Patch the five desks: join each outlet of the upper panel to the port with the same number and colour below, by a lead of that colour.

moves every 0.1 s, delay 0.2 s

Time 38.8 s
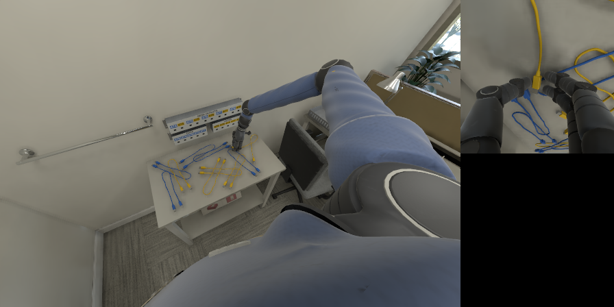C552 R512720446476597498518503402022t500477677i515522678m485522678e600567393 E473551

hold
Rt500505500i500496500m500495500
R500502499
Rt500506500m500494500
Rt500505500i500496501m500494500
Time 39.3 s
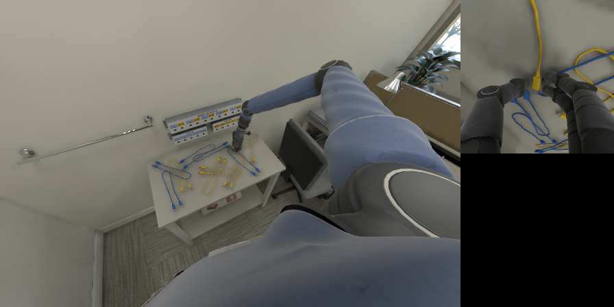C552 R513720446476597498518502402016t500481677i515520678m485519678e599567393 E473551

Rt500501500m500498500
Ri500496501
Ri500495500m500500499
hold
Rt500504499i500499500m500497499
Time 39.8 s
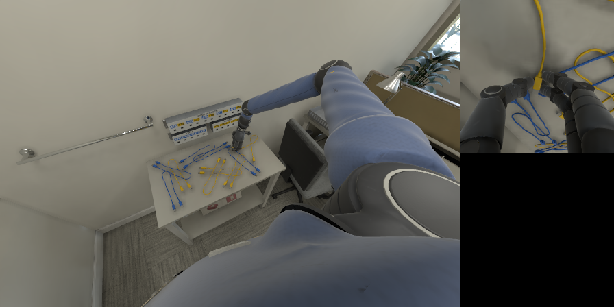C552 R513720446476597498518502402012t500482677i515517678m485516679e599567393 E473551

Rt500507497i500498499m500494498
R499502499t500510496i500495498m500492497
Rt500510496i500494498m500492497
hold
Rt500508497
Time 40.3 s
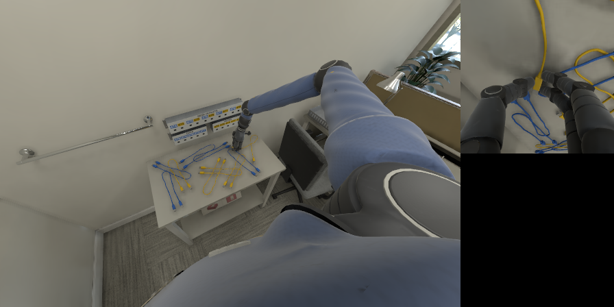C552 R512721446476597498518502402009t500484676i515516677m485515678e599567393 E473551

Ri500495499
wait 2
R499496499
R499490499
R499486499t500507497m500493498
R500485498t500505498i500496499m500494498
R501490498
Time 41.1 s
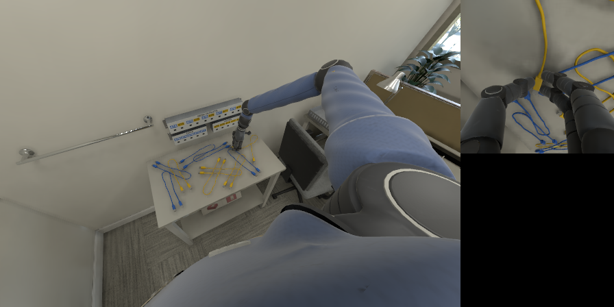C552 R512718445476597498518503402009t500484676i515517677m485515678e601565392 E473551

hold
Rt500506498
R499499499
hold
hold
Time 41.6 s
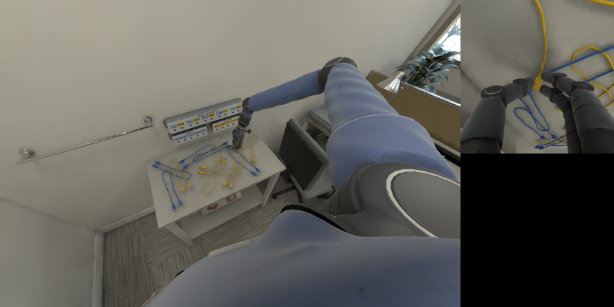C552 R512716446476597498518503402009t500484676i515516677m485515678e601564392 E473551

R499498498
R499497498
hold
hold
hold
R500494499t500509496i500494498m500492497
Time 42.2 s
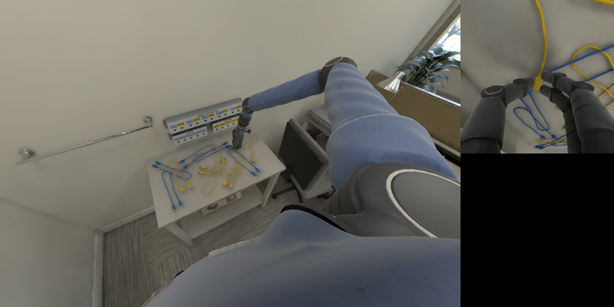C552 R512715445476597498518503402009t500484677i515516677m485515678e602564392 E473551

R500488499t500512495i500492497m500490496
R499482499
R499477499m500490496
R501472502500501500500e503485500
R503468506500504499500e504484499
R504472509502515496500e504490499
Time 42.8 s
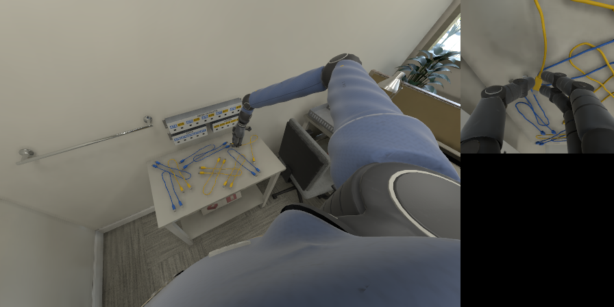C552 R512708445476597498518503402008t500485676i515516677m485515678e605559391 E473551

R504479509503526494500e501495500
R504483511503533492500t500513495i500491497m500488496
R504481516503536491500t500515494i500490497m500487495
R504482518502536490500t500516493i500488496m500486494
R505483519501536489500m500486495e464498513
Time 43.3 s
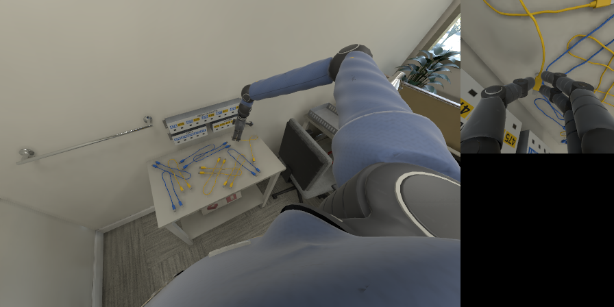C552 R515696452486599510478507403008t500485676i515516677m485514678e604554392 E473551

R504486517499535489500t500517493e458498513
R502487516499533490500
R501490516499524493500
R501495517499515495500
R498501519t500515493i500490496m500487495
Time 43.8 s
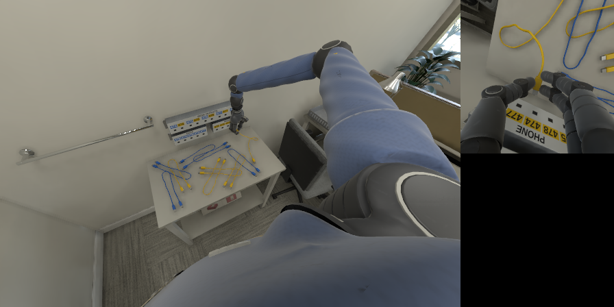C552 R518689462510599511427515433007t500485676i515515677m485514678e588554397 E473551

R493507519500502499500t500512495i500492497m500489496
R491508517t500514494i500490496m500488495
R492505513t500513495i500491497m500489496
R495501507t500512495i500492497
hold
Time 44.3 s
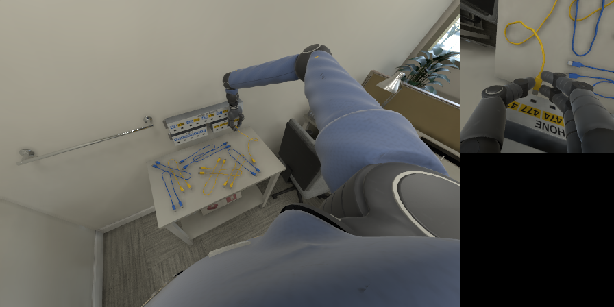C552 R516692472514599509422516440007t500485676i515516677m485515678e576558399 E473551

hold
hold
R504494490
R508490481
R514489476e523493496
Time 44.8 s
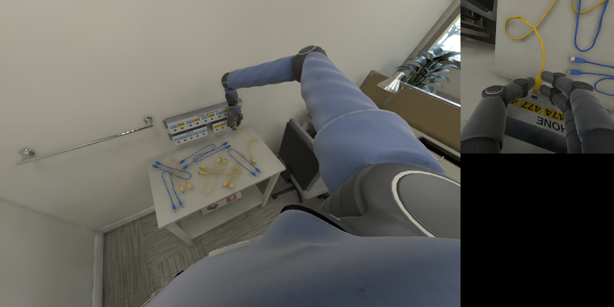C552 R515692473514599509422517440007t500485677i515516678m485515678e577558399 E473551

R519493474e525493495
R526503473499500503500
R534513473499500505500
R541521472499500507500t500513494i500491497
R543523471499500508500t500512495i500492497
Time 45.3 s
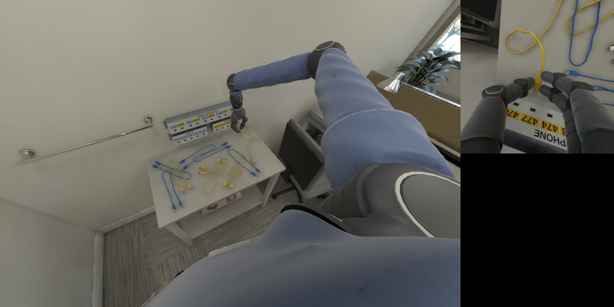C552 R526691460511599509422515440007t500485677i515516678m485515678e597556394 E473551

R544524471499500508500t500514494i500490497m500488496
R542524472499500507500t500512495i500491497m500489496e548510476
R537523475499500507500t500514494i500490496m500488495
R530521479499500506500t500513495i500491497m500489496
R521522485500499504500t500512495
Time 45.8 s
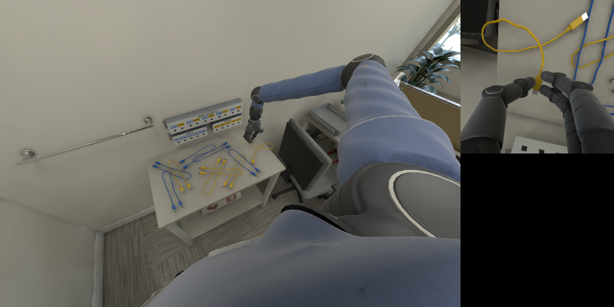C552 R547704446499600508420504440007t500485677i515516678m485515678e624560382 E473551

R514524491
R507523495500500500500
R501518498
R499514498
R500510498e494504503
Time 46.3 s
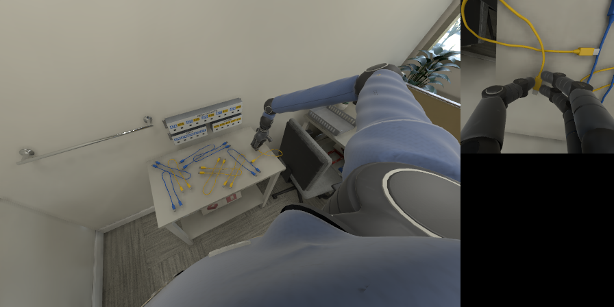C552 R556717441494600507421500439007t500485677i515516678m485514678e628566379 E473551

R501505498
hold
Rt500514494i500490496m500488495
R500500499t500516493i500489496m500486495
Ri500488495m500486494
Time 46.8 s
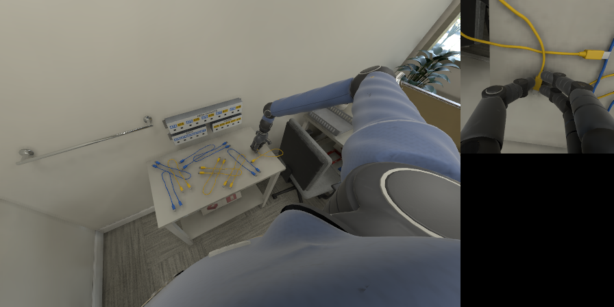C552 R556721441494600508421500439007t500485677i515516678m485515678e627567380 E473551

Rt500510495i500493497m500491496
Rt500499498i500501499m500501498
Rt500492500i500506500m500507499
Rt500491501i500507501m500508500
Rt500492501i500507501m500508501
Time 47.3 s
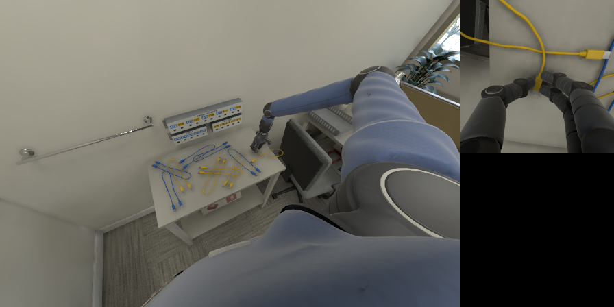C552 R556721441494600507421500439010t500484676i515517677m485516678e627567380 E473551

Rt500496501i500504501m500503501
Rt500499500
Ri500502501
hold
R499497499
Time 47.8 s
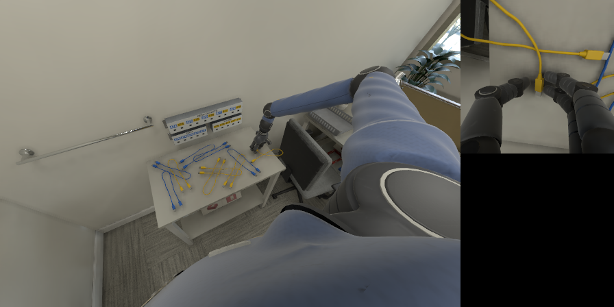C552 R556721441494600508421500439025t500475677i515522678m485523678e627567379 E473551

R499493499
R500487499
R500482499i500499500
R500480499
R499481498
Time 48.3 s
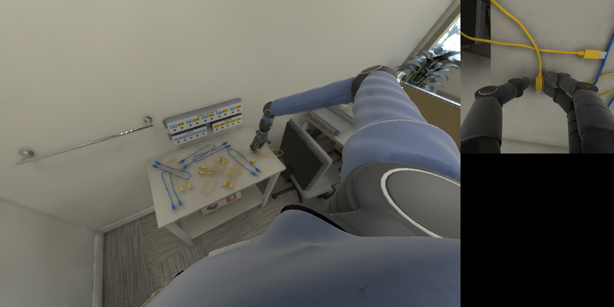C552 R556718441494600508421500439025t500476677i515524678m485523678e629565378 E473551

R499484498
R499489500
hold
hold
hold
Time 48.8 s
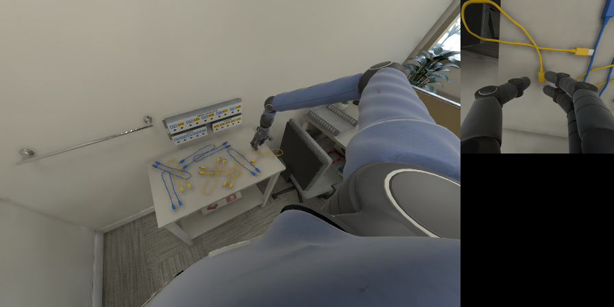C552 R556711441494600508421500439024t500476677i515523678m485523678e631562378 E473551

hold
hold
hold
hold
hold
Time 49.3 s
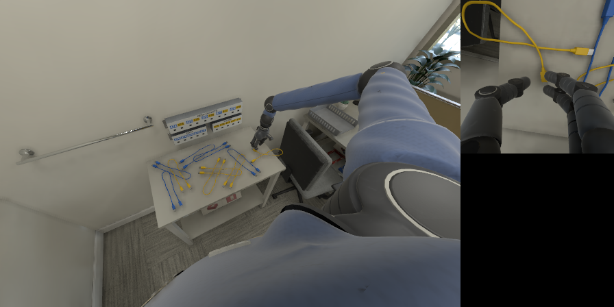C552 R556711441494600508421500439024t500476677i515523678m485523678e631562378 E473551

hold
R499498498
hold
hold
hold
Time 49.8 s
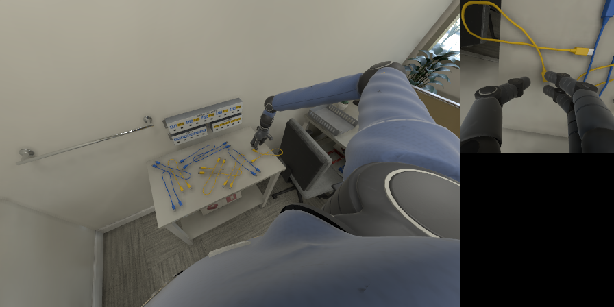C552 R556711441494600508421500439024t500476677i515523678m485523678e631562378 E473551

hold
hold
hold
hold
hold
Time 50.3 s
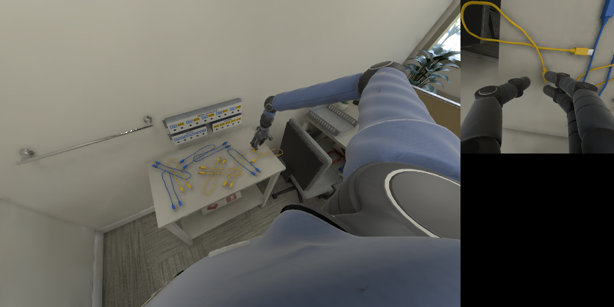C552 R556711441494600508421500439024t500476677i515523678m485523678e631562378 E473551

hold
hold
hold
hold
hold
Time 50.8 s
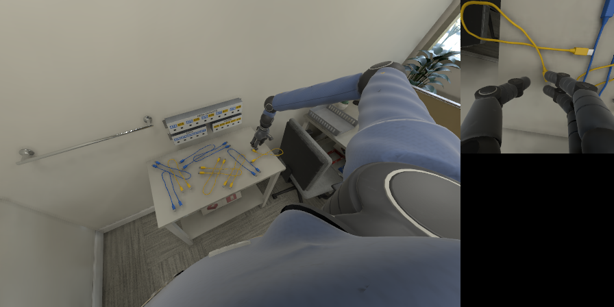C552 R556711441494600508421500439024t500476677i515523678m485523678e631562378 E473551

hold
hold
hold
hold
R497498498499494499500
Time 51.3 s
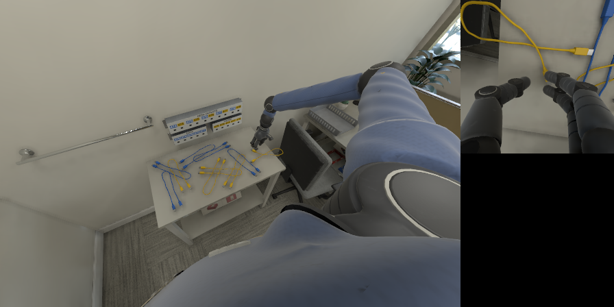C552 R556711441494600508421500439024t500476677i515523678m485523678e631562378 E473551

R493498497498486498500
R489497497497478497500e481496512
R488498496497474496500e476495515
R490499496497476496500
R491500496498482496500
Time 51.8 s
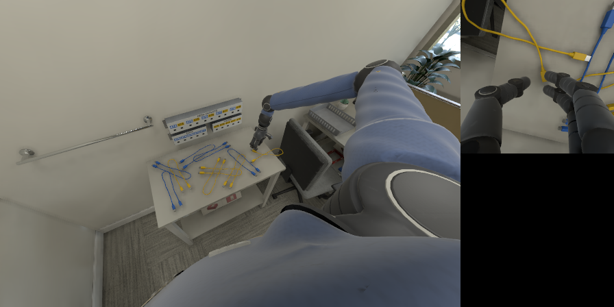C552 R553710440496600503437500422024t500476677i515523678m485523678e624561382 E473551

R495499497499490498500
hold
hold
hold
R498508497500497499500t500502499i500498499m500498499
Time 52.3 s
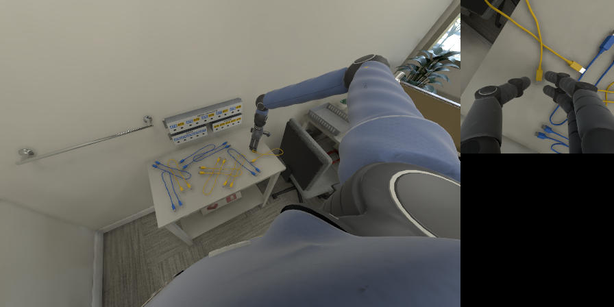C552 R550711439500600500456500410024t500476677i515523678m485523678e620560384 E473551

R497516495500493499500t500505499i500496499m500496499
R498519494500493500500t500501500i500498500m500498500
R499516495501495500500t500503499i500497499m500497499
R499515497t500499500i500501500m500501500
R500513498500499500500t500500501
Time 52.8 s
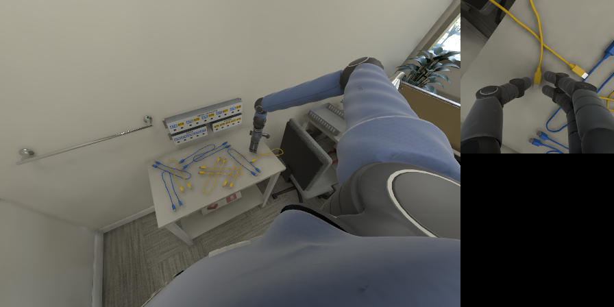C552 R550718438500600500463500407019t500478676i515520678m485520678e617563385 E473551

R500507499t500499501i500501501m500501501
Rt500498501
Rt500501500i500497500m500497500
Rt500505499i500495499m500495499
R500502499t500506498i500495498
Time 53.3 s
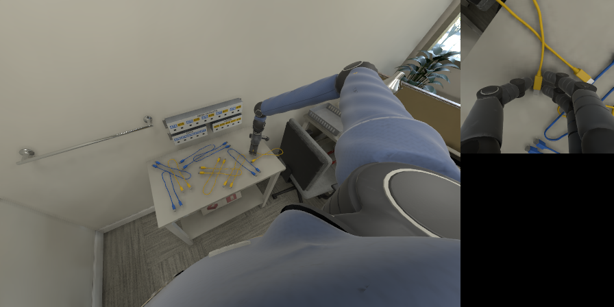C552 R550721438500600500465500406018t500479676i515520678m485520678e616565386 E473551

R500497498t500503499i500498499m500498499e498498501
R500492497t500498501i500502501m500502501
Rt500495501i500504501m500504501
R500495498t500495501i500504501m500504501
R501498498
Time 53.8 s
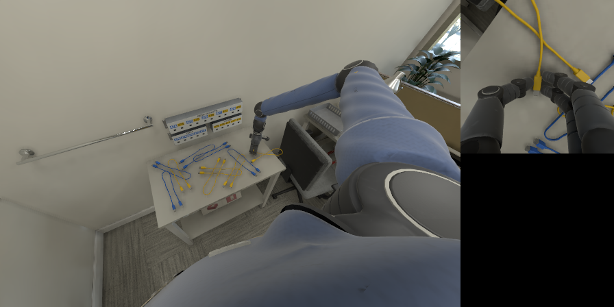C552 R550721437500600500465500406013t500482675i515518677m485517677e616564386 E473551

R500501498
R500504499
R499504499
hold
R500501499t500500501
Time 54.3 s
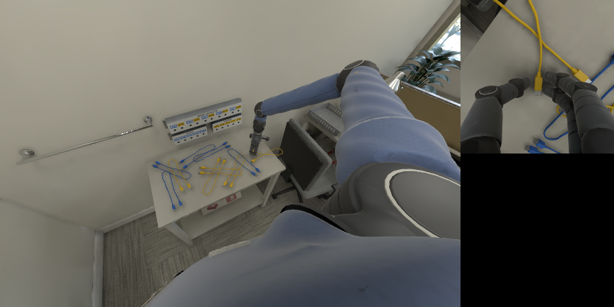C552 R550722437500600500465500406021t500477676i515522678m485521678e616565386 E473551

R500501499
hold
Rt500499501m500501500
Rt500503500i500496500m500496500
Rt500504500i500495500
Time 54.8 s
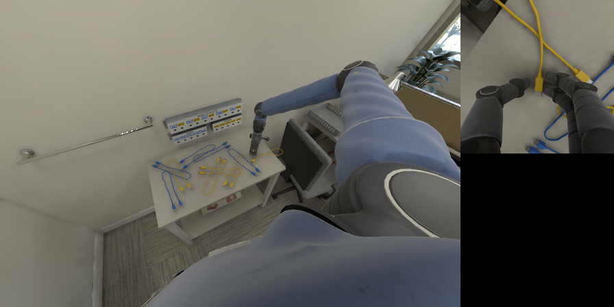C552 R550722438500600500465500406021t500478676i515522678m485521678e616565386 E473551

Rt500504500
Rt500504500i500495500m500495500
Rt500504500i500495500
Rt500504500m500495500
Rt500501500i500499500m500499500
